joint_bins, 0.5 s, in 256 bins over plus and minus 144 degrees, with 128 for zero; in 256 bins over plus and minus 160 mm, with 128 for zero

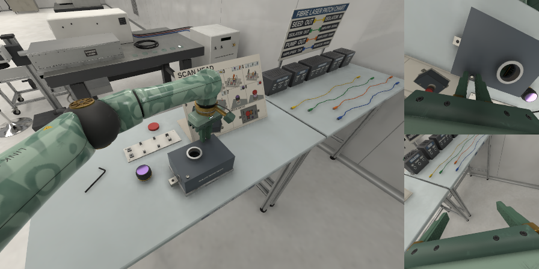R joints 77 106 -84 120 59 -46 -111, 431 -566 187, 72 -26 -65, -34 -94 0, 110. L joints 88 2 -87 53 114 -105 128, 580 24 101, 2 1 -100, -69 72 -1, 17. Torso joints 351. Base. Camera 144 5 531, 72 5 -69, 7 -100 0

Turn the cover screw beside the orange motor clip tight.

128 128 128 128 128 128 128 254 128 128 127 128 128 128 135 0 128 128 128 128
